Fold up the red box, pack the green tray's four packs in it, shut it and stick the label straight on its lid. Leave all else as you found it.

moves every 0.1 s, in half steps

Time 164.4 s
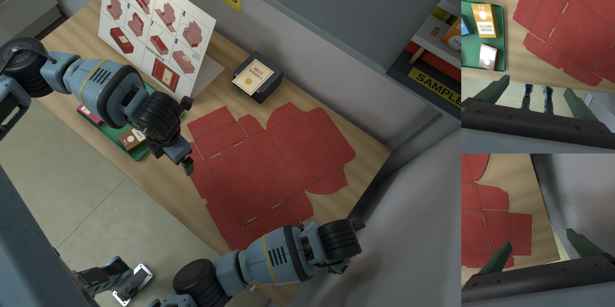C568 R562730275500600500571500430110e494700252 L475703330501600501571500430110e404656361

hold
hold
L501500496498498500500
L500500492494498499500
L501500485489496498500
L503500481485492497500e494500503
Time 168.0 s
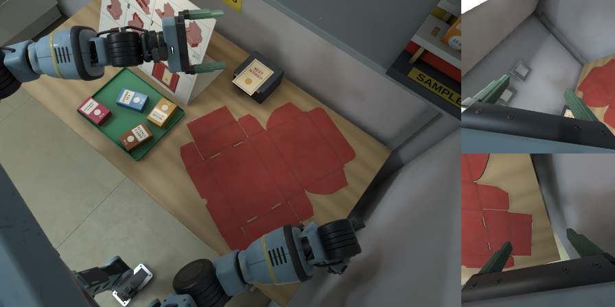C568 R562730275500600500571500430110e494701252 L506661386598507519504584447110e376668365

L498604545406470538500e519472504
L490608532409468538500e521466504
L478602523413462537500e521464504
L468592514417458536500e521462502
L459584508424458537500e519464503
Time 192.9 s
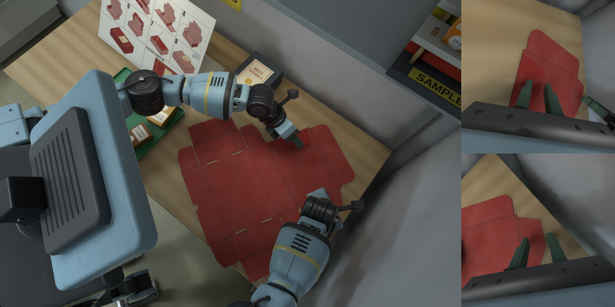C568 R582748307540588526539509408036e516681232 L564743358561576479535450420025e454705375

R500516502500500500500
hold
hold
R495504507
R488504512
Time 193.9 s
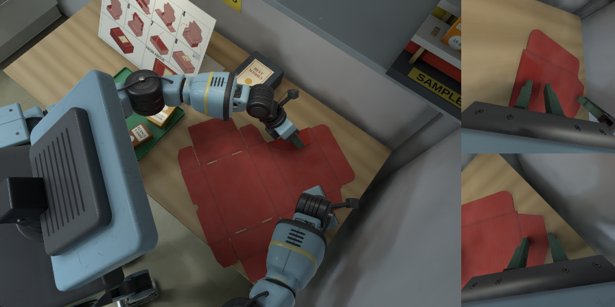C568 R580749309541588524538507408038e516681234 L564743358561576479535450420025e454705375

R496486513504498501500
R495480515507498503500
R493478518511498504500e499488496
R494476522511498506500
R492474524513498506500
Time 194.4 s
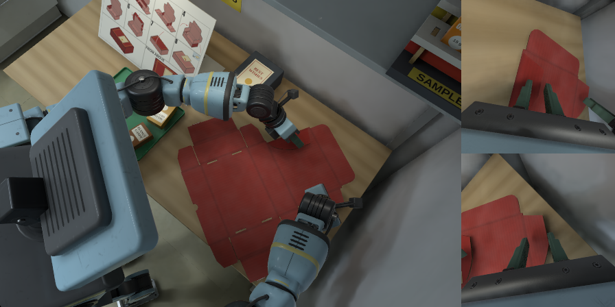C568 R580744310539588528538512408039e516678232 L564743358561576479535451420025e454705376

R489474529516498507500
R488478533520498508500
R487486537520498508500
R487492537520498508489
R488498533518498507500
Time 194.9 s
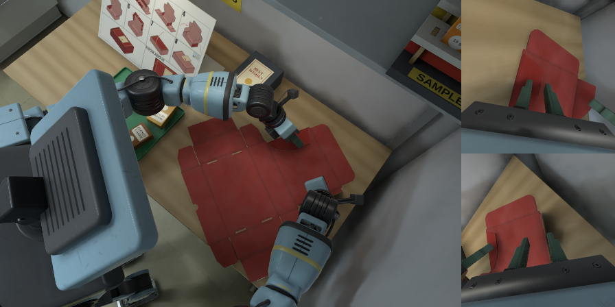C568 R576738317533584542537529412030e516679231 L564743358562576479535450420024e454705376

R491506528515500505500
R491512528516500507500
R490514531518500509500
R491518528518500509500
R492524524516498507500
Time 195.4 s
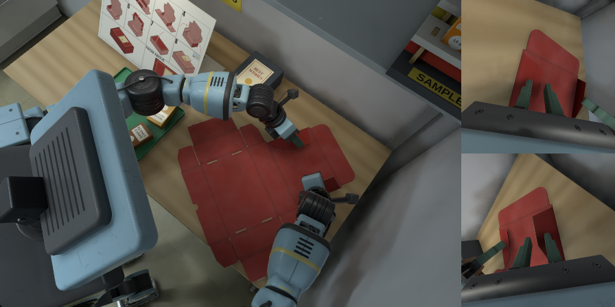C568 R574740324529580553535543417026e517684230 L564743358562576479535450420025e454705376

R497524519513498506500
R498524513511500504500e502512500
R502520508e500506502
R501518506
R503524504
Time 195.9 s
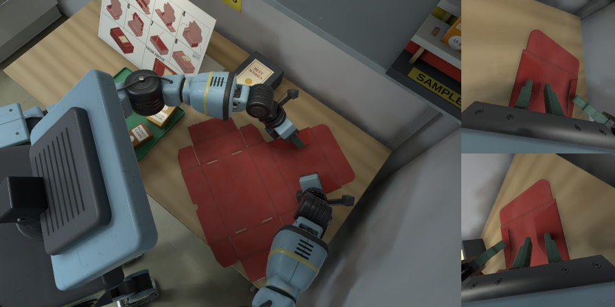C568 R572745327527576559534550420026e517688230 L564743358562576479535450420025e454705376

R502524502
hold
R504518499
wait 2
R498482513492500502500 L505486483503502507500
R495448517484498501500 L505450475510504512500
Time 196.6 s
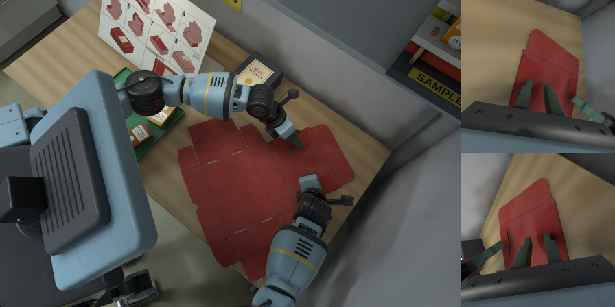C568 R572745328527577558534549419026e517687231 L564743357560578480535452420026e454704374

R495422487482496499500 L485422497513506514500e508434486
R493424440478494502510 L451424534514506518510e488438523
R483452414474496503500 L424450551516506521500
R469486404472496503500 L410482550519504523500
R464508397470496504500e489462433 L400504550519504523500
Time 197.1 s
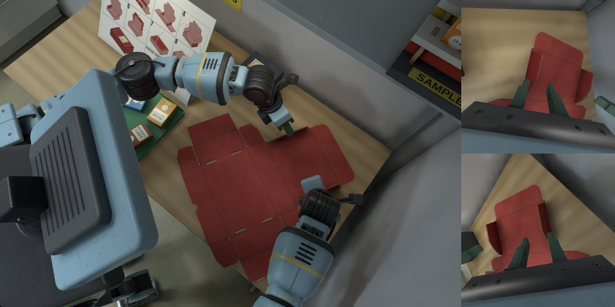C568 R568731313524588541537531412036e515675224 L550728364545589489538470412036e450691381

R462512395470496502500e488466437 L394512545519504523500
R460530406474498501500e489478443 L401528537518502519500
R463552422478498500500 L416550528515502515500e454502549
R469576445484500499500e502518467 L436574516512502512500
R477584466489500498500e510540478 L456582506510500508500
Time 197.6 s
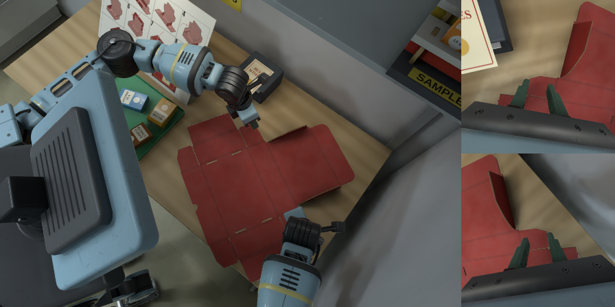C568 R558741290523595522539511408036e513671210 L527738372532595503539490408036e437691397

R487566484494500499500 L476566501
R495534495 L492536500
R498514500 L498516502
hold
hold
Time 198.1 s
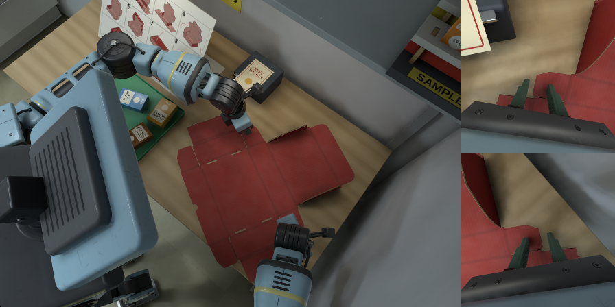C568 R557749288525595519539508408036e514676209 L524747372530595505539493408035e436695398

R494508509 L498506490
R489506518 L496506480
R486504525 L499506474
R488504525 L504506479
R493504518
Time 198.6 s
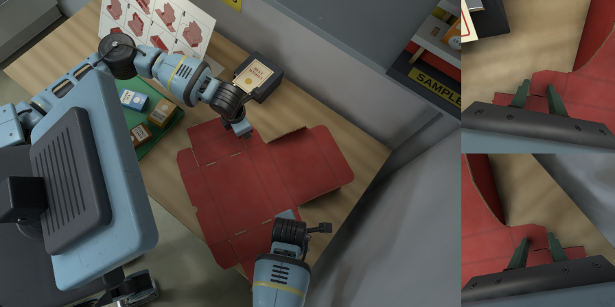C568 R555750291525595518538507408039e515675212 L524747369530595505539493408035e437695397

R494502513 L503504493
R494494513 L503494493
R493482516 L503484493496502499500
R493470516509498502500 L506472489493502495500
R493464516513498504500 L507466484491500496500
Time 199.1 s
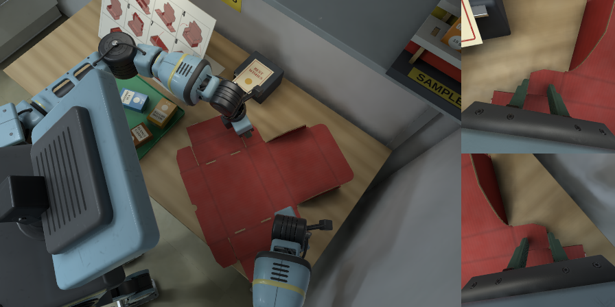C568 R555747292524595518539508408039e515674211 L524744369530595504539492408038e437694397

R492464520513500506500e495486493 L508462478489500496500
R488464525513500506500 L511464471487502494500
R486466533516498507500 L514468465484502493500
R483472540520498508500 L516474458480502492500
R480482547522498510500 L521482449478502492500
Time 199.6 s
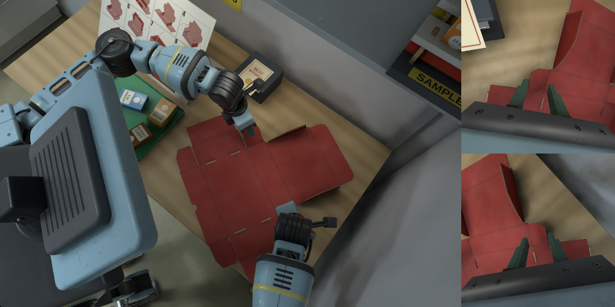C568 R553737296521594527538518409039e514672210 L526735365534594497539483410039e437691397

R478494553520498510487 L524494445478502492487e509510492
R477512551518498511500 L524514445478502494500e509516492
R479532549516498511500 L521536449481502496500e511526492
R482546544514500511500 L520550453481502497500
R484558542514500511500 L518560458479500498500
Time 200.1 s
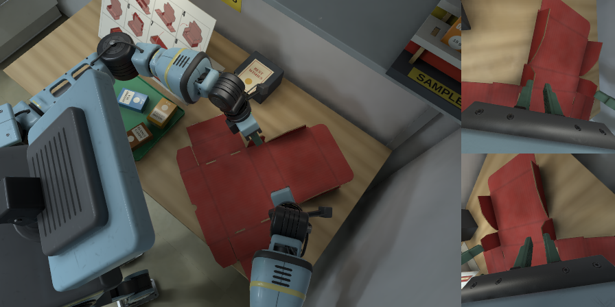C568 R548731309516588545537537415022e514673212 L531729351543588480535464414022e439693395

R486568535514500511500 L516570466482500499500
R489528537520498508500 L518528468482500491500
R486524523516498507500 L507526472484500493500
R493528518511500504500 L506526480489500496500
R498526513 L506524491
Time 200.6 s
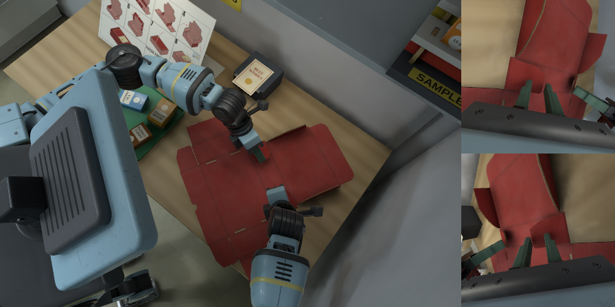C568 R544743316509583555534550420026e517683213 L534741344545583468534451420026e440703394

R499520506e501504506 L503520495498500498500
R498510502e501500506 L502512498
R498506502e500498502 Le500502500
hold
L500508498
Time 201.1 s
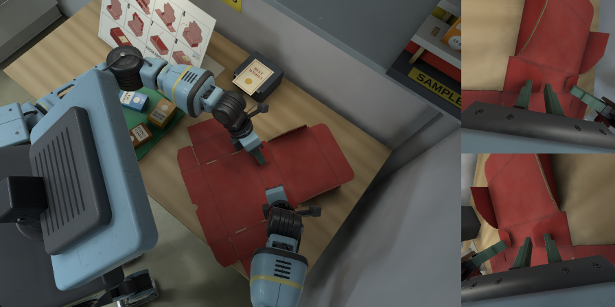C568 R544746317509582556534550420026e517683214 L535743344546583468534450420025e440704394

R497504505500500502488 L501506496500500502489
R491496518 L507498482
R484488532500498502500 L510490468500502502474
R479484520496488503500 L488482468503514504500
R473486499491478504500 L459480475507530507500
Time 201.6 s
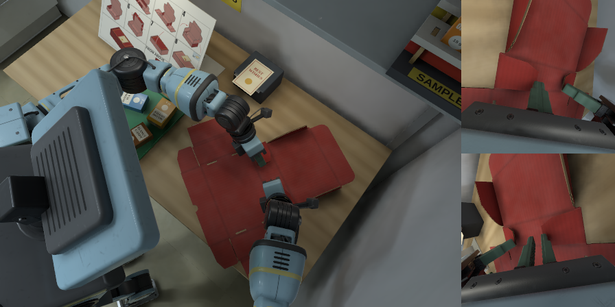C568 R542743321506583555536550421014e517682217 L535741339543584467531452418000e442703392

R472492483488468502500 L437486477514544508500e494480509
R474496479489460496486 L428492473518552507500
R481500483496452489500e501508494 L427496471519554504500
R486500492503448481500e501508494 L431500468519556503500
R489502498506448478500 L433502468521556502500
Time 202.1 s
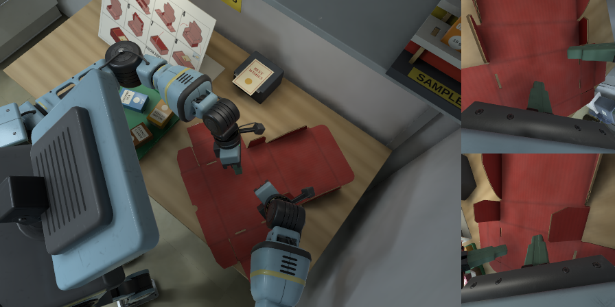C568 R536742317492586550567541439000e517684216 L516739331523591466491467406000e441698394

R489504498506448477500 L432502466521556502500
R491504498506446477500 L434500464521556502500
R489502498506446477500 L434502466521556504500
R486502503506448477500e501508506 L434500466521556504500e515480483
R483504507504448477500e502504510 L434500466519554503500e513476483
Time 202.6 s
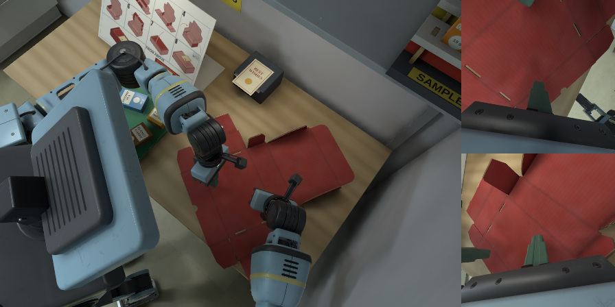C568 R532743317486586549595526482000e518689216 L498740322506597478444485419000e443695391

R475504517504452479500e502504520 L432500466519554503500
R466504527505460483500 L434502466521556502500
R456504537505464485500 L437506467521556502500
R453506540505466485500 L444512472519552503500
R456516537506470487500 L457528480513534502500
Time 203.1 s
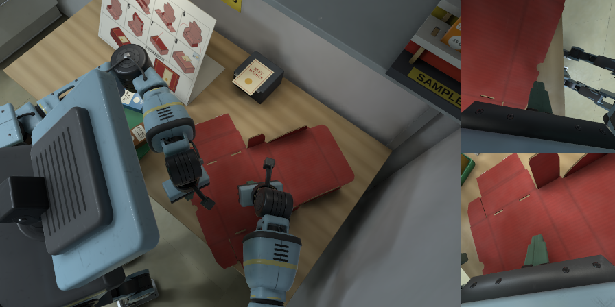C568 R523744325482586547597509521000e518690223 L481741313498600496411496455000e448691384

R467528531504478491500 L473542487506514501500
R483536518501488496500 L486540492
R495534505 L495528497
R500522500e500506500 L500514500
Re500504502
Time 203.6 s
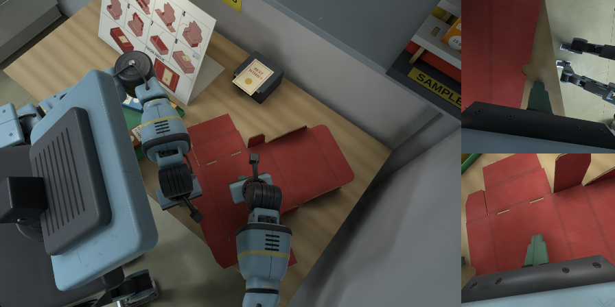C568 R518749329481586547595503532000e518693226 L477749311497600499408497461000e450695383

Le498496502
hold
hold
L512506508500502502500
L521508516
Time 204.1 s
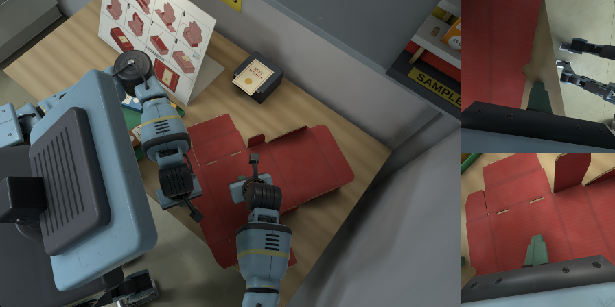C568 R518749329481586547595503532000e518693227 L477749311497600499408497462000e449694383

L530510519500500500500
R500524500 L530510519
L523510514
L516508509
L514500508503500495500
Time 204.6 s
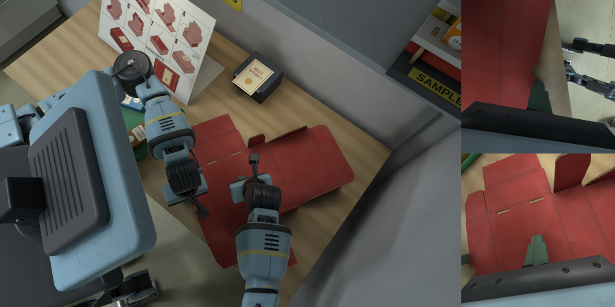C568 R518749329481586548595503532000e518693226 L481749313496600498407496463000e449695383

L516492509
L518482509502498491500
R498524498 L520472508504498489500
L524468510504498489500
L522472510504498489500
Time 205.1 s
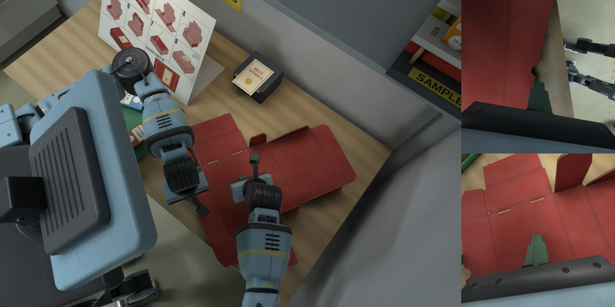C568 R519749329482586548595502532000e518693226 L482744314501600501407501463000e449691383

L500486500
L478504492
L476526490
L489542496500500500500e500514502
L507532503
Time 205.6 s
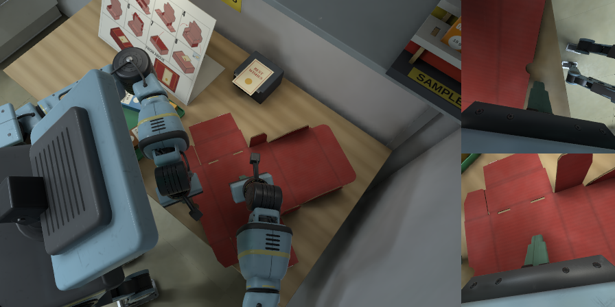C568 R519749329481586548595503532000e518693226 L479746313504600502408505462000e449692383

L520512508502500498500
L524496510504500489500
L520486508505500485500
L516476507506500480500
L520468508506500477500
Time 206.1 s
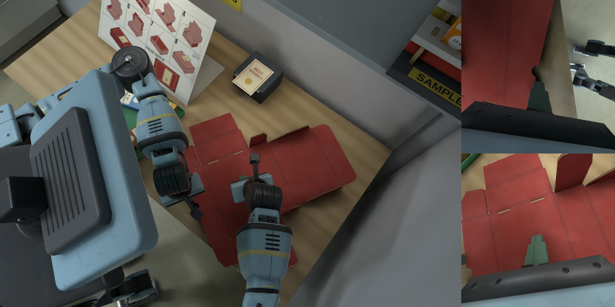C568 R519749329482586548595502532000e518693226 L483746314513599505408514463000e449690383

L529464511499498472500
L538460515486498468500
L550462519475496464500
L557472524469494463500
L562488525465494466500
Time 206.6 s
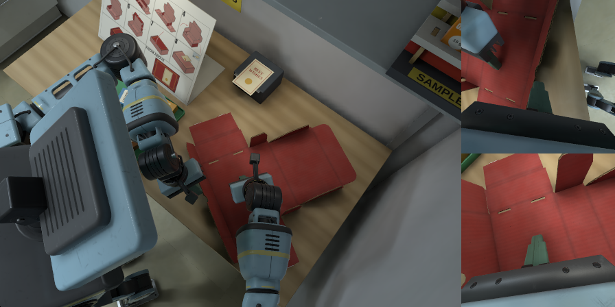C568 R519749329482586548595502532000e518693226 L491736317540591491416533457000e441690393

L560500525468494471500
L553514522482494479500e472534526
L547524520495494487500
L540532517
L529534513
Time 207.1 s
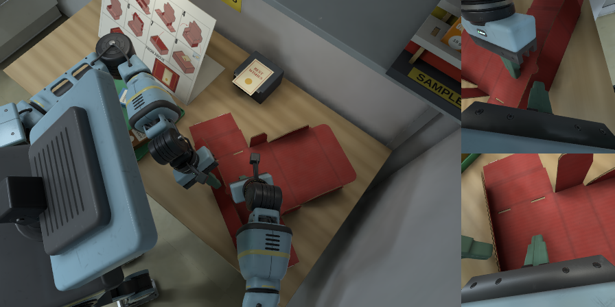C568 R519749329482586548595503532000e518693226 L504739322556581480424540449000e434698399

L520530508
L513528506
L511526506
hold
L509524504
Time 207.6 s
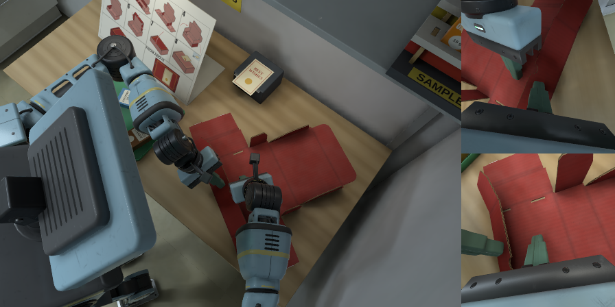C568 R519749329482586548595502532000e518693226 L506741323557580480424541449000e435700399

hold
hold
hold
hold
hold
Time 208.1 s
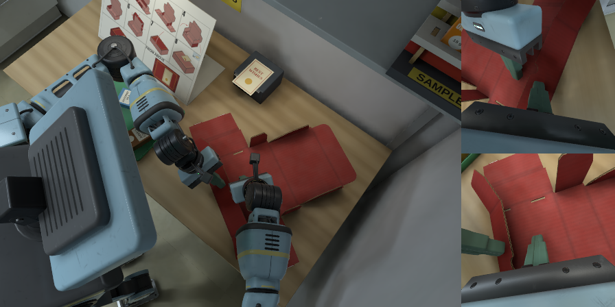C568 R519749329482586548595502532000e518693226 L506741323557580481424541449000e435700399

hold
hold
hold
hold
hold
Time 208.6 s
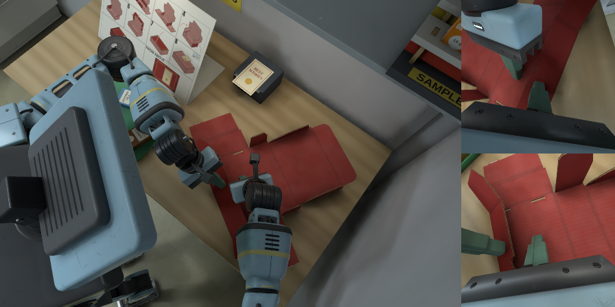C568 R519749329482586548595502532000e518693226 L506742323557580481425541449000e435700399

hold
L480482514502496500500
L454450527504494499500
L434438537505498515500
L422448539505504536500e467442521
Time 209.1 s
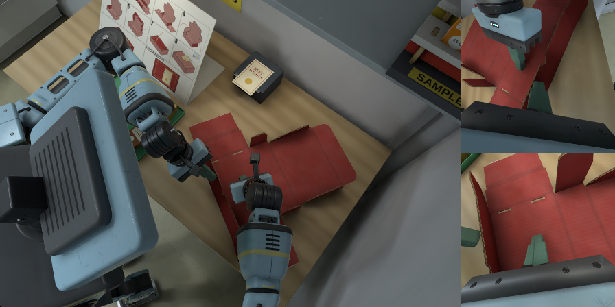C568 R519749329482586548595503532000e518693226 L497733327554583484424539448000e430695403

L411468537504500542500e465452521
L406488538504492540500e465468519
L415512537502490534500
L435536531501492526500
L466570523501496516500
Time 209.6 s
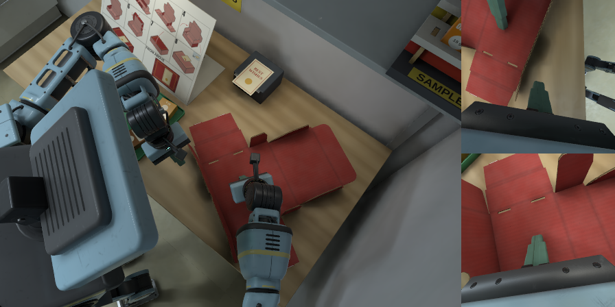C568 R519749329481586548595503532000e518693226 L476733337526596487418515445000e420689409

L494586520499496506500
L518560539496486503500
L534522559494476503500e476508511
L543504557493470505500
L549500542493470505500
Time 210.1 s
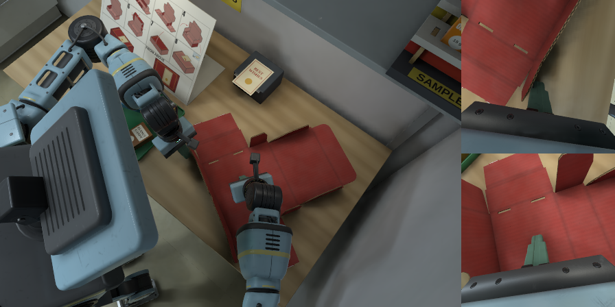C568 R519749329482586548595503532000e518693226 L480745348524596488427509432000e416696412

L554502524494470503500
L557500511494468503500
L556500495491470508500
L553502480490470510500
L546502465490472512500
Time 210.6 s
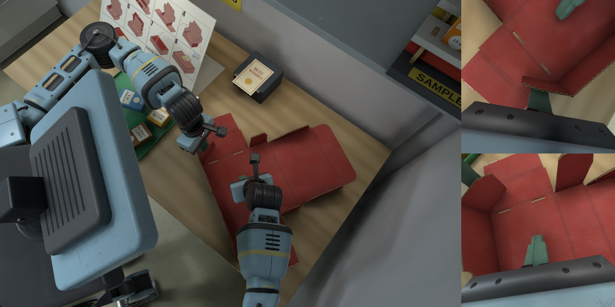C568 R519749329481586548595503532000e518693226 L495745349521597487449499414000e425697407

L536500454492472512500
L521502451492470512500e541492470
L507502452492470512500
L498500456492472514500
L491500461492472514500
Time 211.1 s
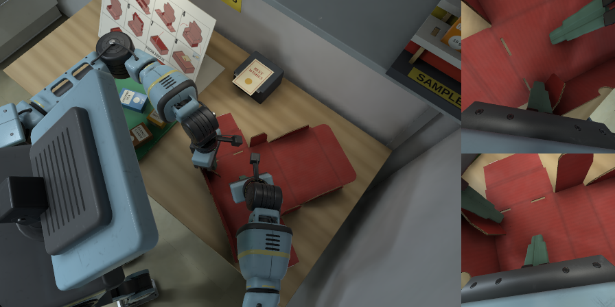C568 R519749329481586548595503532000e518693226 L499745336513598484475488404000e436696398

L486502470492472514500
L484502479492474512500
L490500488496484509500
hold
L499502496498500500500
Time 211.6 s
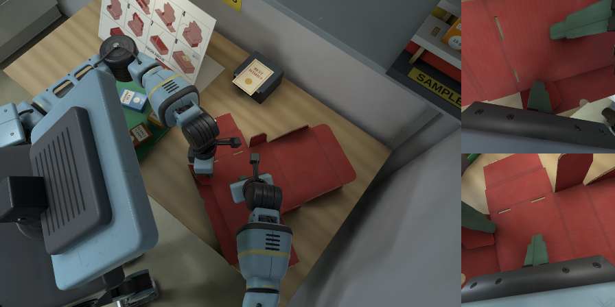C568 R519749329481586548595503532000e518693226 L496745332508598482495482402000e438696396

hold
hold
L527494511497476494500
L554486528496454491500
L564488547500448498500
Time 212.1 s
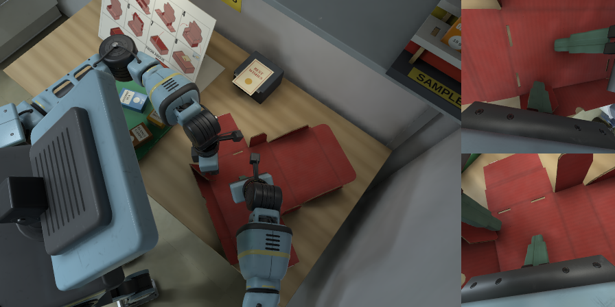C568 R519749329481586548595503532000e518693226 L502743334515597482511480403000e438696397

L558494558502452508500e510488490
L537500574502466512500e500490500
L511504591502482510540e481496518
L487502600502494508540e465494531
L472502601503500507540
